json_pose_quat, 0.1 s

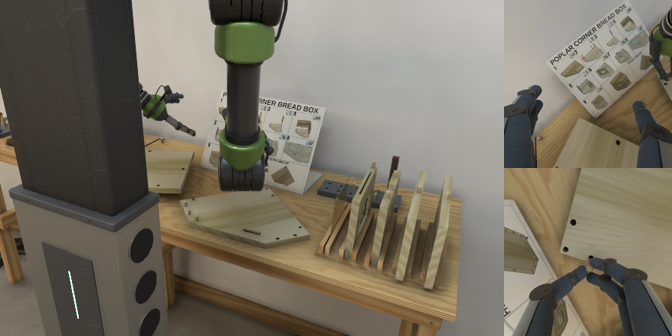R 524 -38 56, 0 -1 -100, -95 32 -1, 0, tips 0 -8 145, 12 11 146, -12 4 145. L 501 207 233, 86 -33 -40, -50 -67 -54, 126, tips 0 75 145, 12 -74 147, -12 -74 147. Base. Camera -595 -559 654, 82 39 -42, 44 -90 2
{"right": {"position": [0.524, -0.038, 0.056], "rotation": [0.001, 0.582, -0.813, 0.004], "gripper": 0.000, "thumb": [0.000, -0.008, 0.145], "index": [0.012, 0.011, 0.146], "middle": [-0.012, 0.004, 0.145]}, "left": {"position": [0.501, 0.207, 0.233], "rotation": [0.073, -0.735, 0.397, -0.545], "gripper": 0.126, "thumb": [0.000, 0.075, 0.145], "index": [0.012, -0.074, 0.147], "middle": [-0.012, -0.074, 0.147]}, "base": [0.000, 0.000, 0.000]}

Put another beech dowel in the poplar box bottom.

{"right": {"position": [0.522, -0.034, 0.047], "rotation": [0.001, 0.586, -0.810, 0.001], "thumb": [0.000, -0.005, 0.143], "index": [0.012, 0.006, 0.143]}, "left": {"position": [0.501, 0.206, 0.233]}}
